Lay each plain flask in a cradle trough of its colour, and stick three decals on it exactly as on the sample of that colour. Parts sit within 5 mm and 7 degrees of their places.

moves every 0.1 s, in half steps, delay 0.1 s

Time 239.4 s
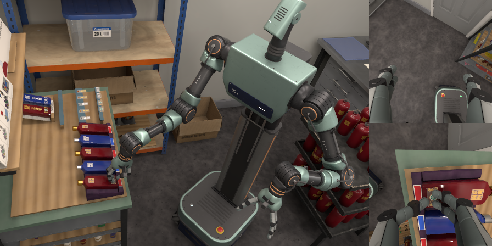C545 R465811463474596492408472473006t500488636i512512647m488511647e534757526 L606777403470590468427500568126t500575645i512426647m488426647e692753446

R489476501505500478500i500499498m500502498
R491476501i500495496m500501497
Ri500495497m500500498
R503496503i500499500
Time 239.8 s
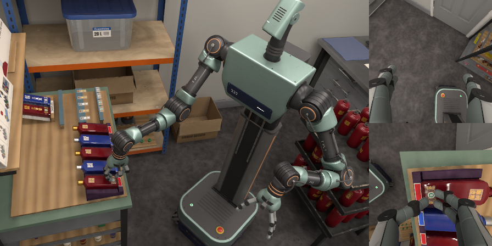C545 R463808463485599495405484472009t500488636i512515648m488513647e527753524 L605777402471590468427500568126t500575645i512426647m488426647e693752446

R501496503500500500500m500500501
hold
R500500500501500498500
R509506497501500496500
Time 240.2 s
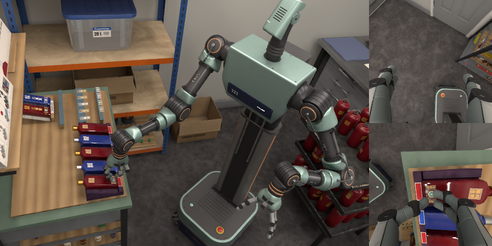C545 R464808463485599495405484472008t500488636i512513646m488513647e527753524 L605777403470590468427500568126t500575645i512426647m488426647e693752446

R518510496503500492500
R518514496504500493500
R509514497
R503514499501500498500
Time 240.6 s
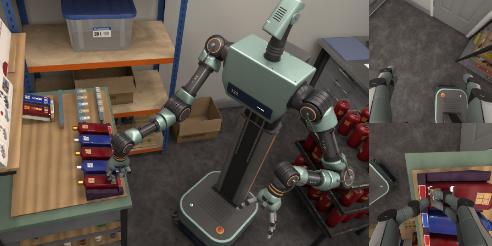C545 R466810462489599497405489472008t500488636i512513646m488513647e527751522 L605777402470590468427500568126t500575645i512426647m488426647e693752446

R497512501
hold
Ri500502501m500502501
R503500503i500504502m500503502
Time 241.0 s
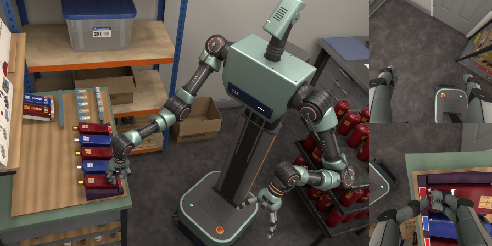C545 R466811461490599497405489472006t500488636i512511646m488512646e527750521 L605777403470590468427500568126t500575645i512426647m488426647e693752446

R507490504i500506503m500505503
R507480504i500506503m500505503
R506472506i500502501m500502501
R507472504i500498499m500498499
